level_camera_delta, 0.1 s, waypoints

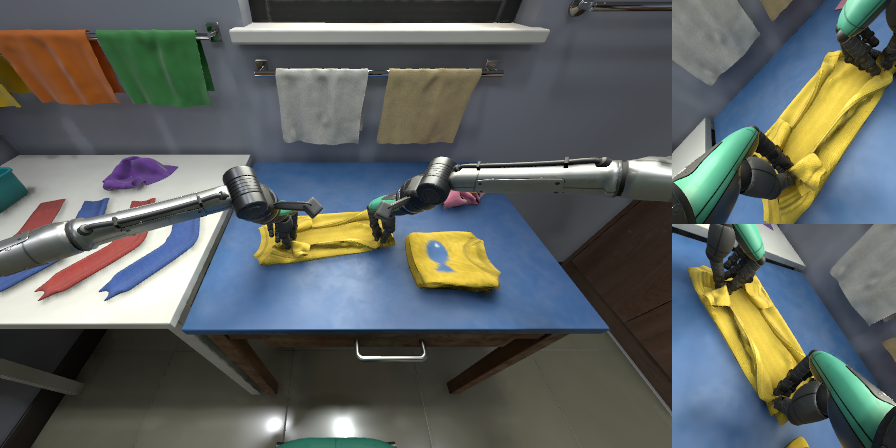R 108 440 389, 6 99 -9, -57 11 81, 0, tips 14 37 124, 21 49 125, 6 51 126, -13 47 122, -28 49 109. L -111 435 370, -3 99 -11, -18 -11 -98, 0, tips 16 -37 125, 22 -51 126, 6 -51 125, -13 -47 122, -27 -49 109. Base. Head 0 33. Camera 1217, 0 71 70, 100 0 0

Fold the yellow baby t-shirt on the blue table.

R501502503501500501501t507538480i498478490m499488494r500501500l500501500 L501504503501500500501t505460478i496523489m499510494r500499500l500500500 B500500500 E499500
